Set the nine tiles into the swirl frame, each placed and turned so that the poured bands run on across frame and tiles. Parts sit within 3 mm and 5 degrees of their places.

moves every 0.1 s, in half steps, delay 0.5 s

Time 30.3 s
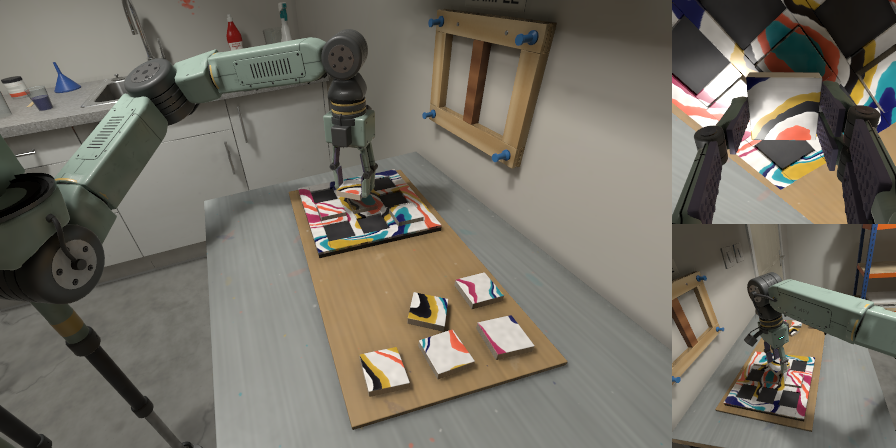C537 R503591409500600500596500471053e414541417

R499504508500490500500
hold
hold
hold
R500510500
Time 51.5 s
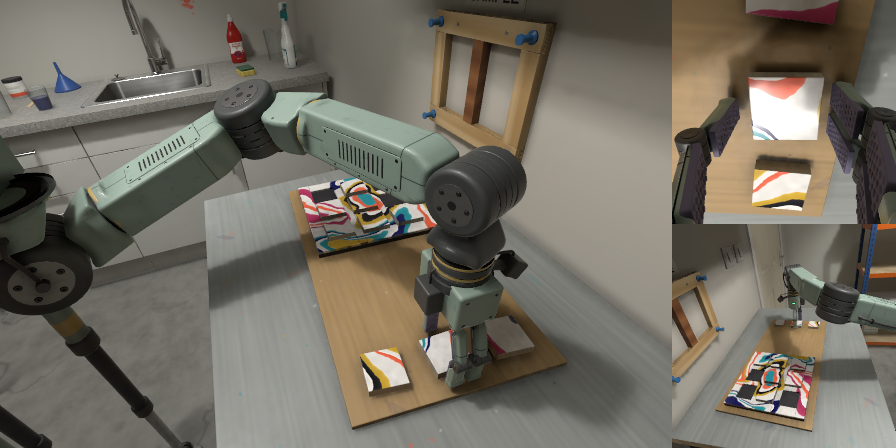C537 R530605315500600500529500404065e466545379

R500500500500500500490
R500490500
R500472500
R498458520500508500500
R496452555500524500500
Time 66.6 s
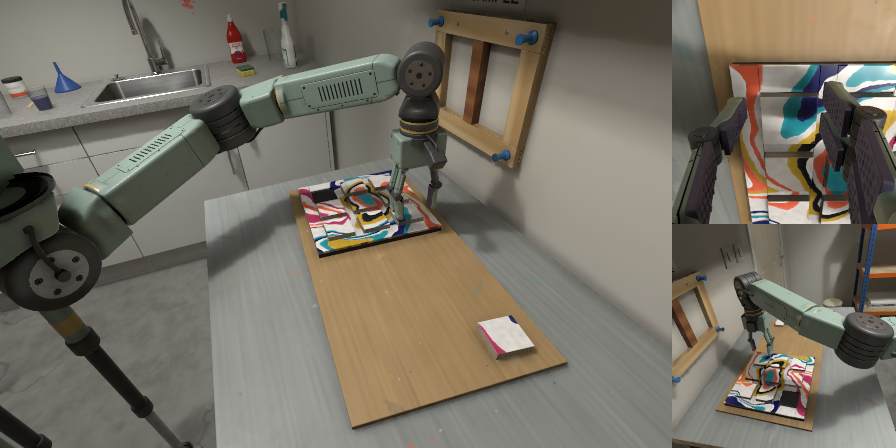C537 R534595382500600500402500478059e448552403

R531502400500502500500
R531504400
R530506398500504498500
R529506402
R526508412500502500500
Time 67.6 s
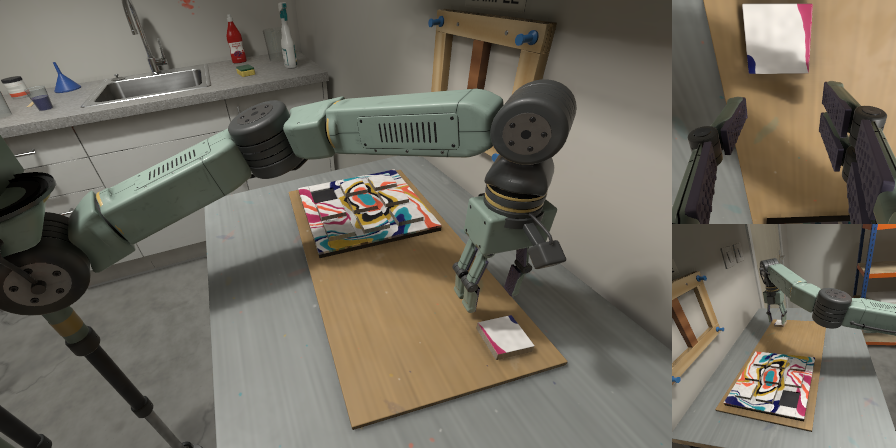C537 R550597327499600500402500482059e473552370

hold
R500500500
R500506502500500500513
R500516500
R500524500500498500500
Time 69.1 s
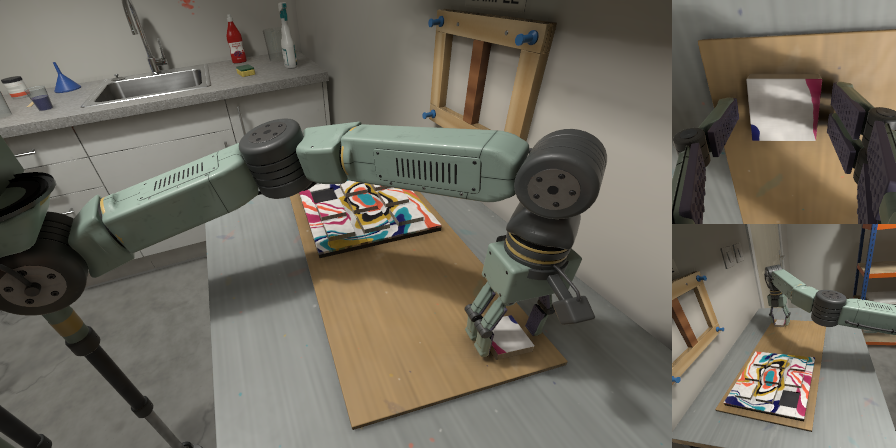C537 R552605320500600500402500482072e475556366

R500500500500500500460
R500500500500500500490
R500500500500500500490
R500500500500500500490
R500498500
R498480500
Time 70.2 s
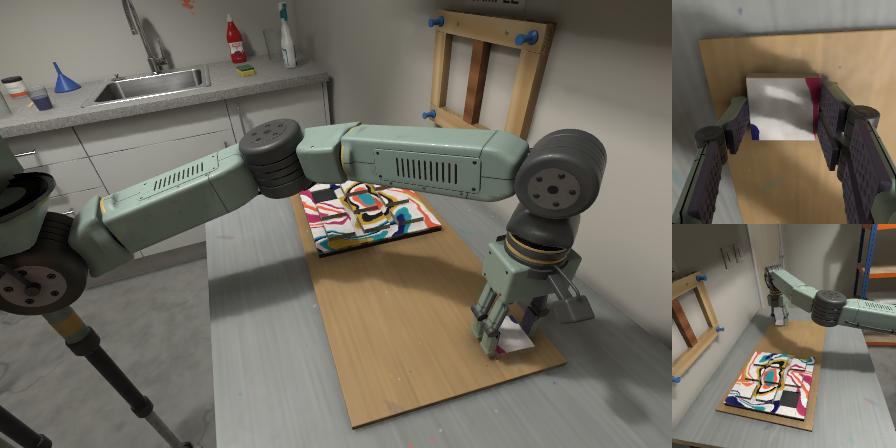C537 R552605320500600500402500482053e475555366

R440484589
R438488592500498502500
R440492591
R440494591
R438496594498498502500
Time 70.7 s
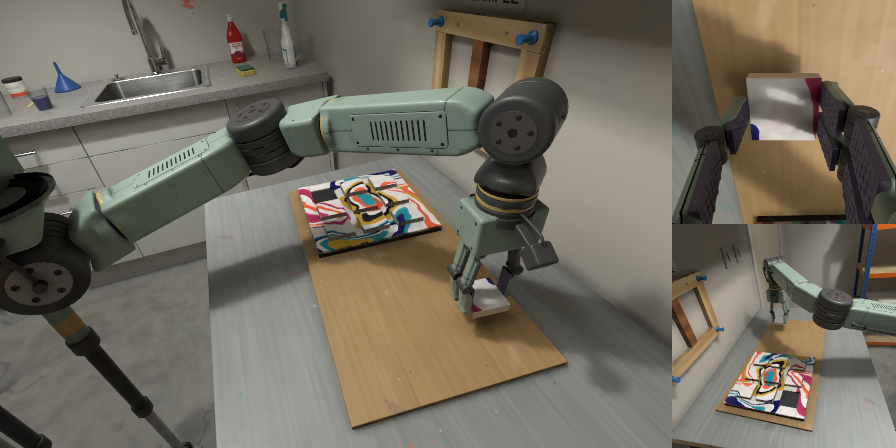C537 R542594335501600500402501481053e465550383

R440496589
R438496592500498502500e421490551
R438498594e414478544
R440498591e418486538
R442500589
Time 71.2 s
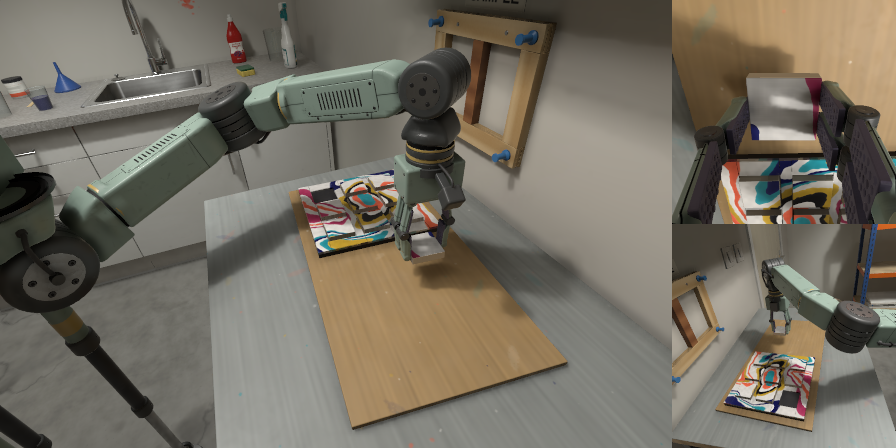C537 R526591360501600500402501480053e446550404

R440502591500498502500
R440502591
R440502591500498500500
R442504587
R447506581e435494510
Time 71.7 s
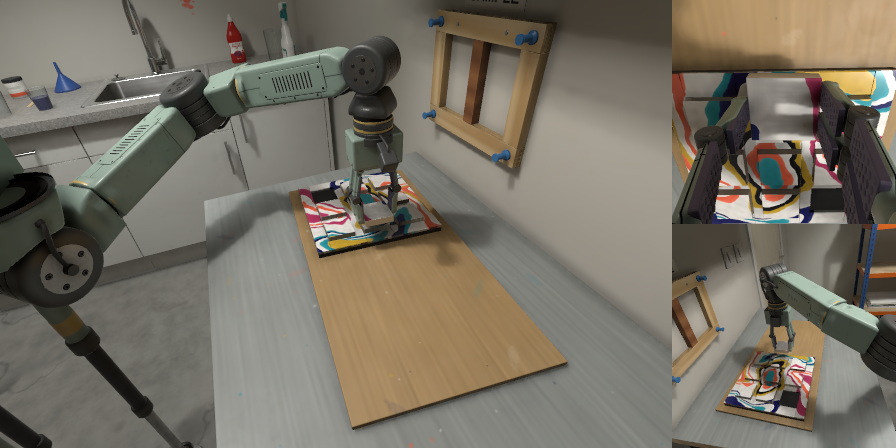C537 R509590385500600500402500479053e424548416

R454506572502498502500e444480502
R466508552e460486501
R478508533
R490506515500500500500
hold
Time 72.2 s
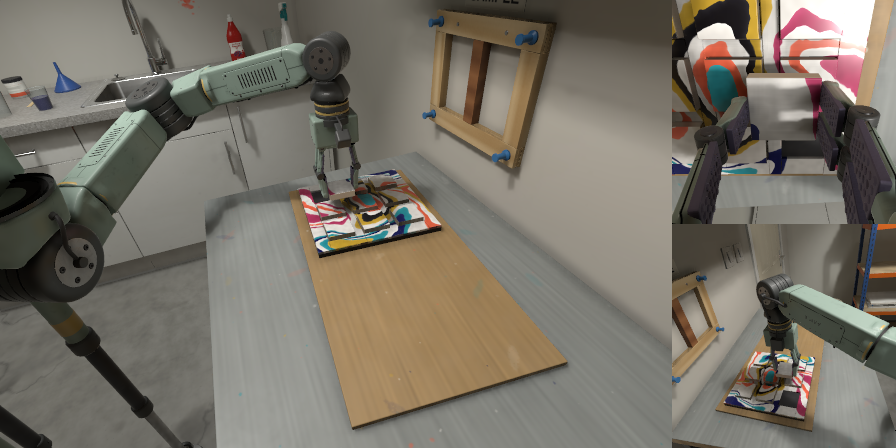C537 R493591410500600499403500477053e403550422

hold
R500510500
R500522500
R500530502
R500530500
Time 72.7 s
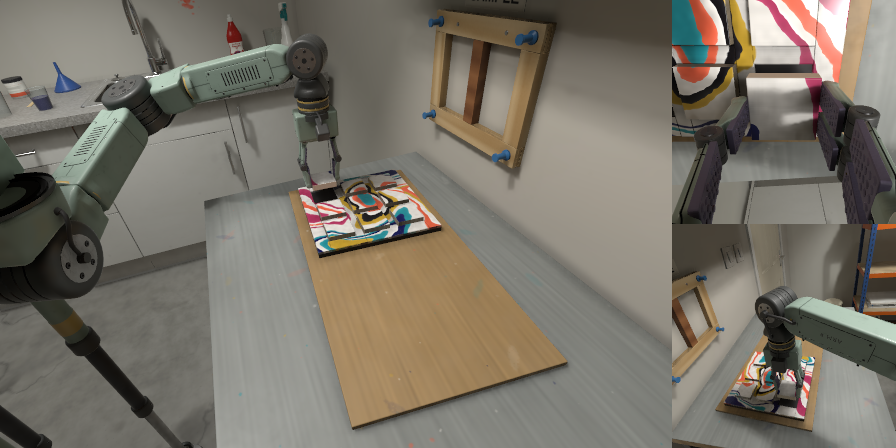C537 R486593420500600500403500476053e397549422

R500524500
R500518500
R500514500
R500512500
hold
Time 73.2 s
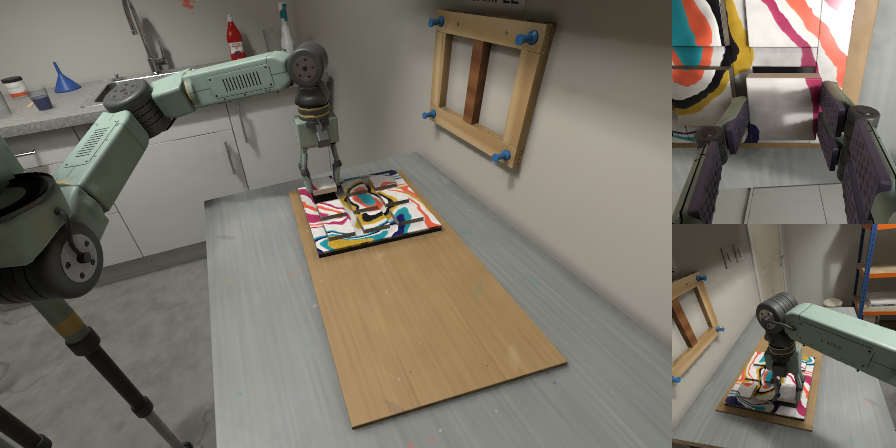C537 R486598420500600500403500476053e397551423

hold
R500502500500500500510
R500502500500500500506
hold
hold
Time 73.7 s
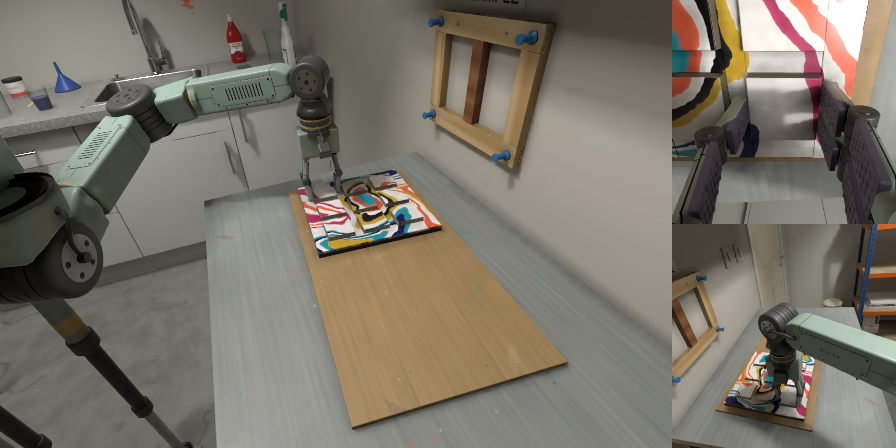C537 R486603420500600500403500476053e396553424

R500498500
R500484500
R500466498
R491452491
R482448484
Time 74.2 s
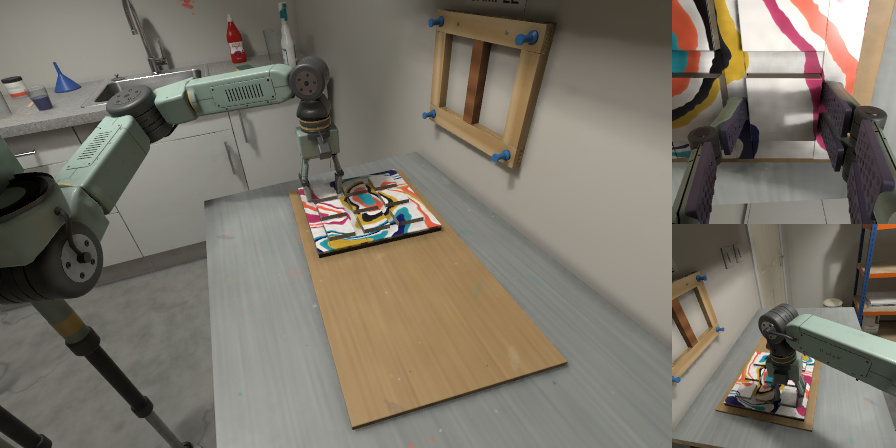C537 R486603420500600500403500476059e396553424

R478464480
R480486484
R489498491
R498500496
hold
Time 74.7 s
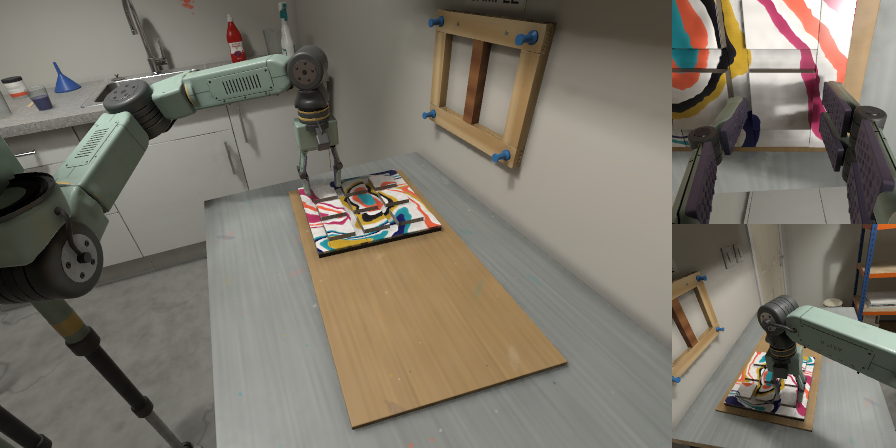C537 R484595419500600500403500476059e395549423

hold
R489494491500500500540
R475484479500500500540
R457472463500500500540
R446466450500500500540
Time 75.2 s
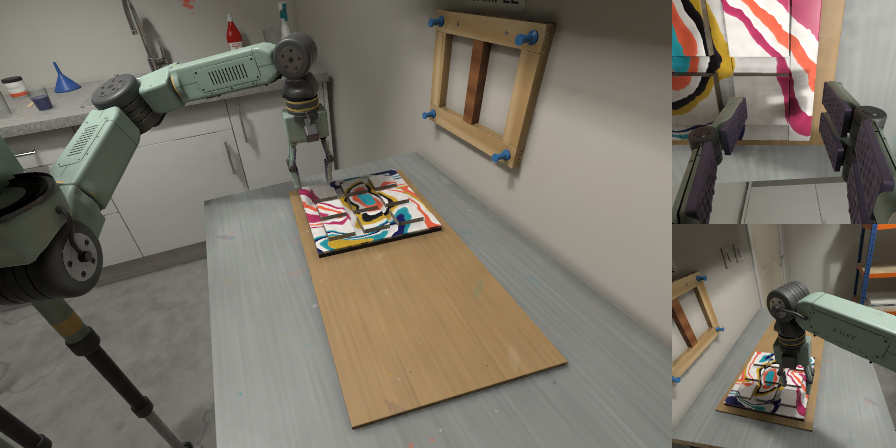C537 R481592416500600500403500476059e393548422

R437462443500500500540
R435460443498500502540
R442464450498500502500
R453470457
R464480468
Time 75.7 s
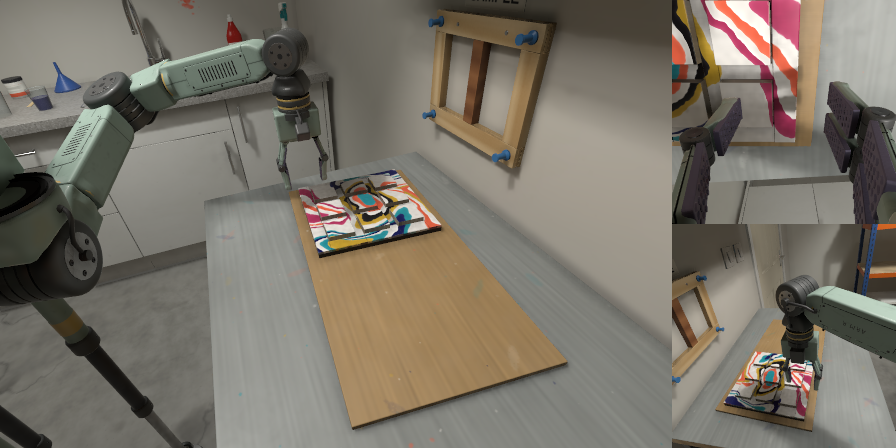C537 R474587410500600501403500476075e385545421

R477486478
R489492489
hold
hold
hold
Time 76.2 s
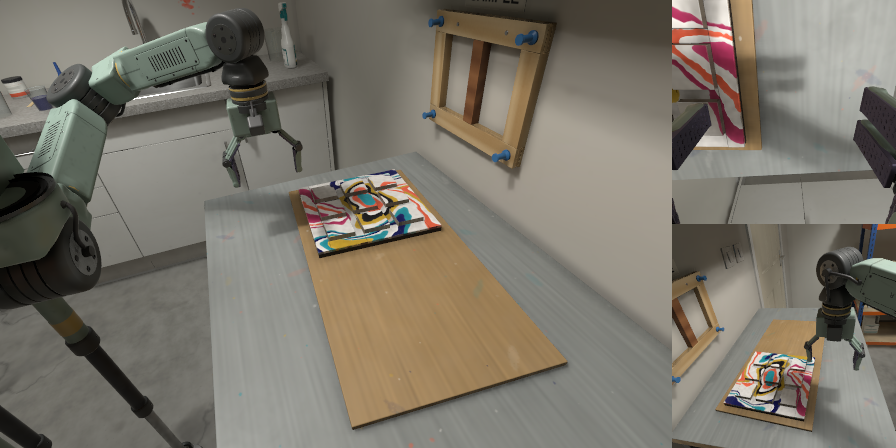C537 R459578396500600501403501476118e374540418

hold
hold
hold
hold
hold
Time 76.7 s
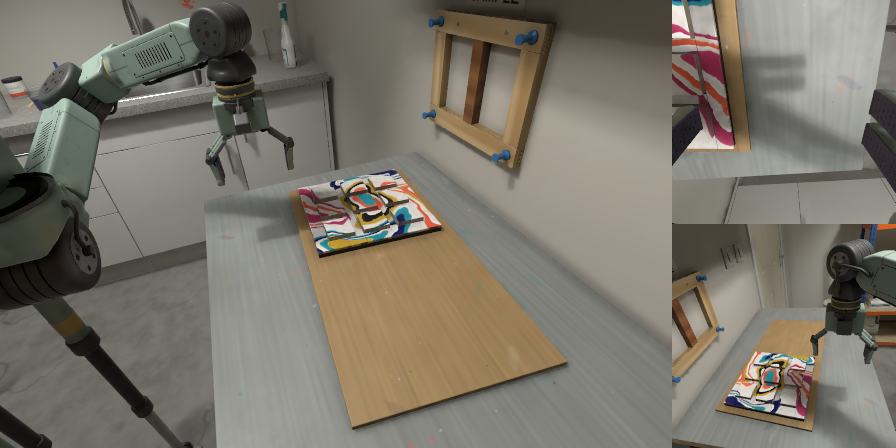C537 R457576394500600500403500476119e373540418

hold
hold
hold
hold
hold
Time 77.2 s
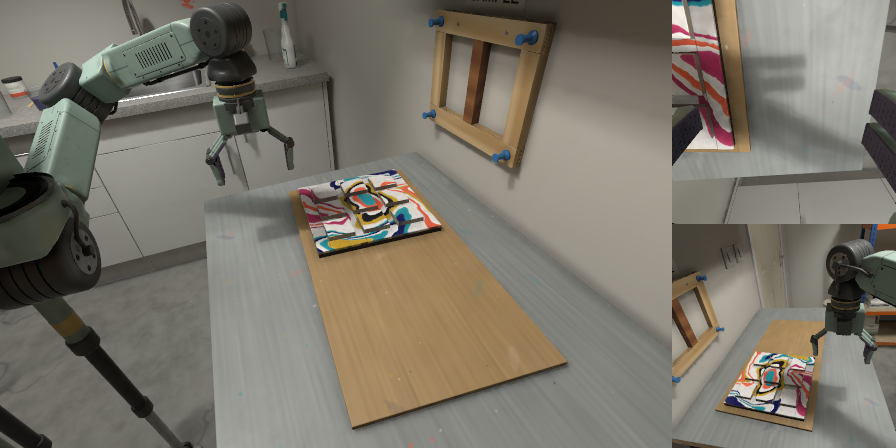C537 R457577394500600500403500476119e373540418

hold
hold
hold
hold
hold
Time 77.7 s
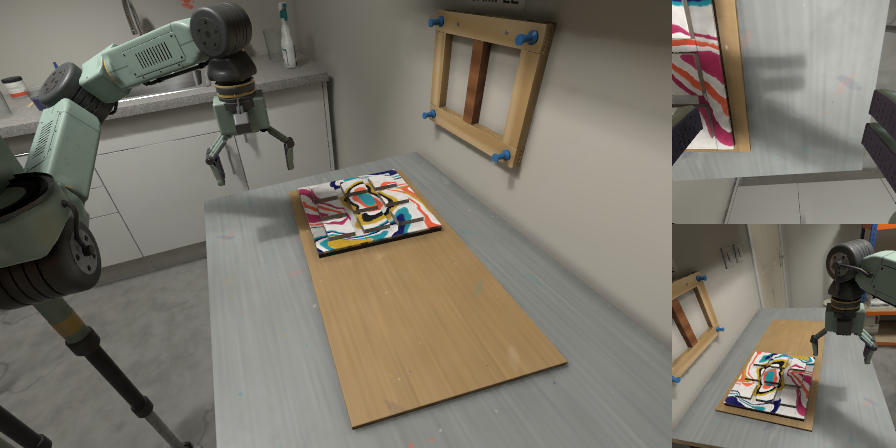C537 R457577394500600500403500476119e373540418

done
